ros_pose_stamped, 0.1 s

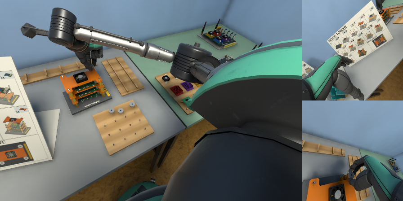R 565 -238 117, 1 -2 -100, 68 -74 2, 12, tips 11 34 123, 24 61 124, 7 61 124, -10 43 56, -22 42 51. L 382 371 214, 0 0 -100, -88 48 0, 96, tips 15 12 123, 21 -106 124, 4 -106 125, -13 -107 122, -28 -104 102. Base. Head -46 46. Camera 110 -58 482, 39 -50 -78, -71 -70 9
right_pose: {position: {x: 0.5650, y: -0.2385, z: 0.1171}, orientation: {x: 0.932, y: 0.363, z: 0.003, w: 0.012}}
right_gripper: {position: 0.0125}
right_thumb: {thumb_x: 0.0115, thumb_y: 0.0336, thumb_z: 0.1233}
right_index: {index_x: 0.0238, index_y: 0.0607, index_z: 0.1244}
right_middle: {middle_x: 0.0065, middle_y: 0.0615, middle_z: 0.1244}
right_ring: {ring_x: -0.0102, ring_y: 0.0426, ring_z: 0.0557}
right_little: {little_x: -0.0219, little_y: 0.0417, little_z: 0.0508}
left_pose: {position: {x: 0.3818, y: 0.3711, z: 0.2140}, orientation: {x: 0.512, y: -0.859, z: -0.001, w: 0.000}}
left_gripper: {position: 0.0960}
left_thumb: {thumb_x: 0.0151, thumb_y: 0.0120, thumb_z: 0.1231}
left_index: {index_x: 0.0211, index_y: -0.1057, index_z: 0.1242}
left_middle: {middle_x: 0.0040, middle_y: -0.1062, middle_z: 0.1253}
left_ring: {ring_x: -0.0125, ring_y: -0.1069, ring_z: 0.1215}
left_little: {little_x: -0.0281, little_y: -0.1044, little_z: 0.1022}
base: {forward: 0.0000, left: 0.0000, turn_left: 0.000}
head: {pan: -0.799, tilt: 0.804}

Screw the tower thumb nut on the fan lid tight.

right_pose: {position: {x: 0.5673, y: -0.2365, z: 0.1158}, orientation: {x: 0.932, y: 0.363, z: 0.003, w: 0.012}}
right_gripper: {position: 0.0000}
right_thumb: {thumb_x: 0.0215, thumb_y: 0.0536, thumb_z: 0.1163}
right_index: {index_x: 0.0218, index_y: 0.0527, index_z: 0.1214}
right_middle: {middle_x: 0.0055, middle_y: 0.0515, middle_z: 0.1194}
right_ring: {ring_x: -0.0103, ring_y: 0.0428, ring_z: 0.0555}
right_little: {little_x: -0.0215, little_y: 0.0417, little_z: 0.0507}
left_pose: {position: {x: 0.3829, y: 0.3716, z: 0.2134}, orientation: {x: 0.512, y: -0.859, z: -0.001, w: 0.001}}
base: {forward: 0.0001, left: 0.0000, turn_left: 0.000}
